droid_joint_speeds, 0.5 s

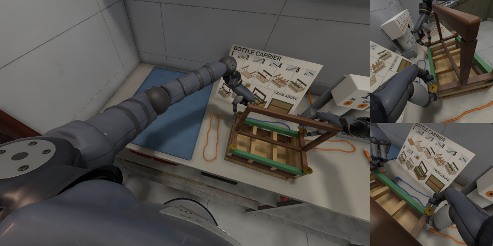R joints 38 44 -27 82 69 -66 -2, 613 -297 134, -8 26 -96, 95 32 0, 18, tips 14 30 124, 25 63 125, 6 62 125, -9 40 60, -21 40 54. L joints 63 8 -56 52 86 -76 -37, 594 -29 136, -27 -7 -96, -26 96 1, 19, tips 15 -30 124, 23 -64 125, 6 -63 125, -9 -40 60, -21 -39 55. Torso joints 742. Base. Head 25 55. Camera 116 30 643, 52 24 -82, 42 -91 0

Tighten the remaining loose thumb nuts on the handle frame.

[-0.12, 0.03, 0.01, 0.27, -0.46, 0.05, 0.77, 0.97, 0.000, 0.000, 0.000, 0.000, 0.000, 0.000, 0.000, 0.000, 0.000, -0.002, 0.002, -0.003, -0.001, 0.004, -0.006, 0.18, -0.27, 0.00, -0.62, 0.11, -0.30, -0.67, 0.96, 0.000, 0.000, 0.000, 0.000, 0.000, 0.000, 0.000, 0.000, 0.000, -0.002, -0.002, -0.003, -0.001, -0.002, -0.004, 0.000, 0.000, 0.000, 0.000, 0.00, 0.00]
